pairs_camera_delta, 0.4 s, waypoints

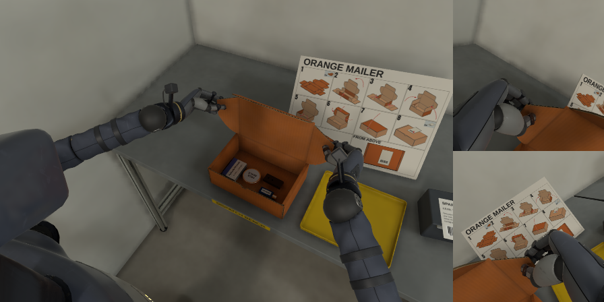R 265 -9 784, -30 -37 88, 93 -33 18, 0, tips 16 42 123, 21 55 124, 5 57 124, -12 59 122, -27 55 109. L -13 -138 915, 93 20 30, 3 78 -63, 0, tips 15 -42 123, 21 -55 125, 4 -57 125, -13 -59 122, -27 -54 109. Base. Camera 1675, -7 -63 -78

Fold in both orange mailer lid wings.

R: position x=-35 y=+10 z=-4 rotation rx=+1.2 ry=+10.7 rz=+13.2 thumb thumb_x=+2 thumb_y=+10 thumb_z=-4 index index_x=+0 index_y=-7 index_z=-3 middle middle_x=-1 middle_y=-2 middle_z=-1 ring ring_x=+0 ring_y=-3 ring_z=-1 little little_x=+0 little_y=+0 little_z=+0 | L: position x=+6 y=+28 z=-22 rotation rx=-1.4 ry=-10.8 rz=-13.0 thumb thumb_x=+2 thumb_y=-11 thumb_z=-5 index index_x=+0 index_y=+6 index_z=-2 middle middle_x=+0 middle_y=+5 middle_z=-2 ring ring_x=+1 ring_y=+5 ring_z=-1 little little_x=+0 little_y=-1 little_z=-1
